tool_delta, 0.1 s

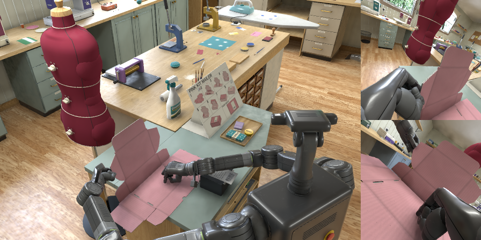R -88 1067 1016, -44 89 12, -85 -46 25, 0, tips 21 44 80, 17 51 125, 6 43 74, -10 41 66, -22 39 60. L -298 942 953, 60 51 62, 72 0 -70, 0, tips 21 -43 81, 16 -53 126, 6 -44 74, -10 -40 67, -22 -38 60. Base. Camera 1920, -1 58 82, 100 2 0

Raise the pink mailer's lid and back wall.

R500493512503500500500t501501500i501492497m500500501r500500500l500500500 L512543507494493503500t501500499i501506498m500500500r500500500l500500500 B500500500
